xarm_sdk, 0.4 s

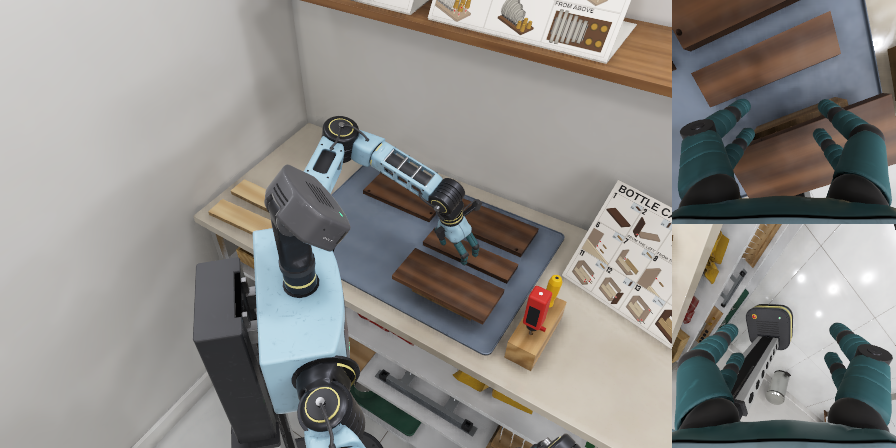R 400 -346 209, 0 21 -98, -1 -98 -21, 95, tips 19 -56 131, 19 56 131, -19 56 131, -19 -56 131. L 470 313 126, 23 10 -97, 39 -92 0, 70, tips 19 43 131, 19 -43 131, -19 -43 131, -19 43 131. Base. Camera 87 -698 1291, 4 71 -71, 99 -14 -8
right.set_servo_cartesian([400.4, -345.7, 209.5, -167.6, 0.2, -0.3])
right.set_gripper_position(724)
right.move_thumb(18.6, -55.7, 130.9)
right.move_index(18.6, 55.6, 131.3)
right.move_middle(-18.6, 56.0, 130.9)
right.move_ring(-18.6, -55.7, 131.1)
left.set_servo_cartesian([469.5, 312.6, 126.2, -179.8, -14.6, 22.9])
left.set_gripper_position(531)
left.move_thumb(18.8, 43.2, 131.4)
left.move_index(18.6, -42.8, 131.3)
left.move_middle(-18.6, -42.7, 131.3)
left.move_ring(-18.6, 42.9, 131.4)
base.move(0.0, 0.0, 0.0)

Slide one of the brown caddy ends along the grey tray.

right.set_servo_cartesian([400.6, -345.6, 209.7, -167.7, 0.2, -0.3])
right.set_gripper_position(726)
right.move_thumb(18.6, -55.9, 130.8)
right.move_index(18.6, 55.7, 131.4)
right.move_middle(-18.6, 56.1, 130.9)
right.move_ring(-18.6, -56.5, 131.0)
left.set_servo_cartesian([470.3, 444.2, 111.5, -178.5, -20.9, 29.4])
left.set_gripper_position(533)
left.move_thumb(18.8, 43.4, 131.4)
left.move_index(18.6, -43.1, 131.3)
left.move_middle(-18.6, -43.0, 131.3)
left.move_ring(-18.6, 43.2, 131.3)
